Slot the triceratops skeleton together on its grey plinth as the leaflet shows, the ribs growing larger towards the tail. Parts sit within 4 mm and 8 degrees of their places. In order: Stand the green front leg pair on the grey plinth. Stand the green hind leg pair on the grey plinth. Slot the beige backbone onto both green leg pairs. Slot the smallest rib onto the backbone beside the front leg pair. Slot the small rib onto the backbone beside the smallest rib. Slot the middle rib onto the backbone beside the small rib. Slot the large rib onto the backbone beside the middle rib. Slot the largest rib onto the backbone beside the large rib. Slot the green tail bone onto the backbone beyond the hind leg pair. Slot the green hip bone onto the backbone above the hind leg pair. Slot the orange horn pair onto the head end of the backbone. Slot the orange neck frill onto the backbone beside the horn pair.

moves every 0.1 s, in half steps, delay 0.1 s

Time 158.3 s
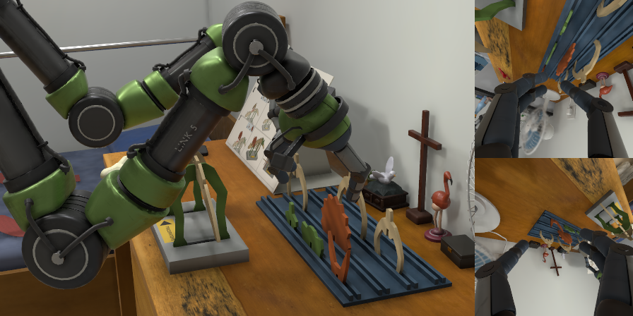C519 R522583465509586551415480549080t500451646i512547646m488547646e441593449 L525596565514585450582518555019t500519646i512483646m488482647e427585568

hold
hold
hold
hold
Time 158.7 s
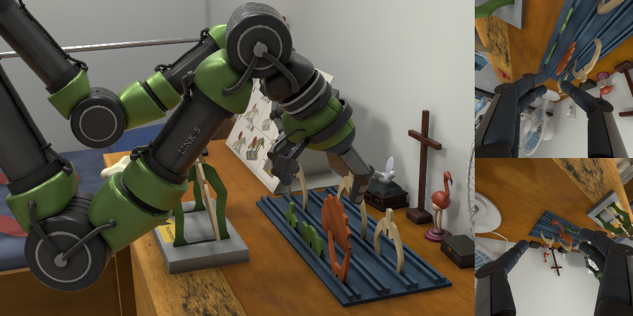C519 R522583464510586551415480549080t500451646i512547646m488547646e441593449 L525596565514586450582518555019t500519646i512483646m488482647e427585568

hold
L510504489500504500500
L521512479500506500500
L538520459501512497500
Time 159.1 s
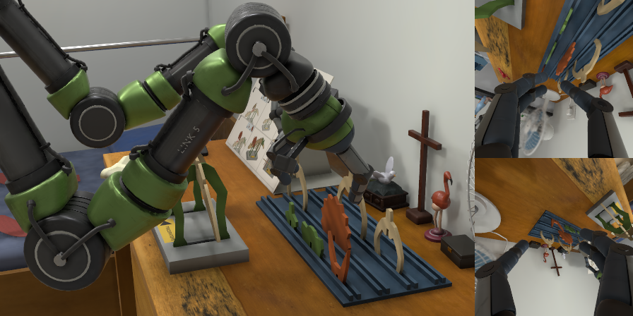C519 R522583465509586551415480549080t500451646i512547646m488547646e442593449 L526596564514586450582518554019t500519646i512483646m488482647e428584567

L554524445502516495500
L570528429503520492500
L581532414504520489500
L585532406503522488500
